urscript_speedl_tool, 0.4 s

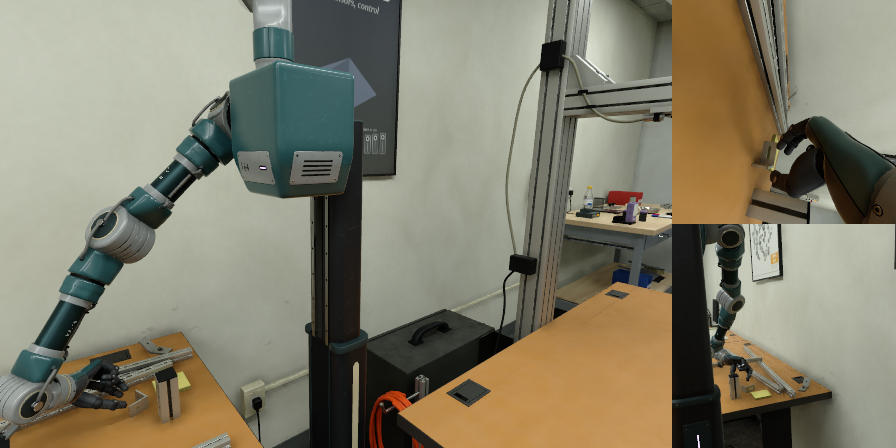R -485 538 735, 63 62 46, -52 -9 85, 31, tips 15 23 124, 24 70 125, 6 70 126, -10 40 65, -22 39 60. Camera 591, 0 18 98, 100 -1 0

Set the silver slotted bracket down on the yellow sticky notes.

speedl(in_tool([-0.006, 0.040, 0.011, 0.50, 0.09, 0.45]), a=5)
rq_move(172)
set_thumb([0.000, 0.000, 0.000])
set_index([0.000, 0.000, 0.000])
set_middle([0.000, 0.000, 0.000])
set_ring([0.000, 0.000, 0.000])
set_little([0.000, 0.000, 0.000])
